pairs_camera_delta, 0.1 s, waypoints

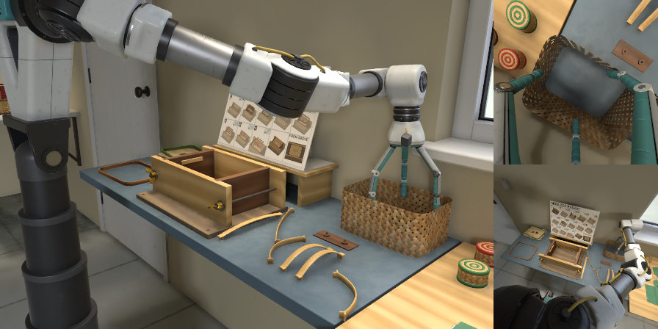R 385 93 1058, 5 97 23, -65 -14 74, 144, tips 0 -81 200, 67 39 201, -67 39 201. Base. Camera 483, 0 -96 -28

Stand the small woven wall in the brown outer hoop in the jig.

position x=-13 y=-25 z=-9 rotation rx=-0.2 ry=+0.2 rz=-0.4 grip=+30 thumb thumb_x=+0 thumb_y=-11 thumb_z=-3 index index_x=+19 index_y=+9 index_z=-6 middle middle_x=-19 middle_y=+9 middle_z=-6 | base forward=+0 left=+0 turn_left=+0.0
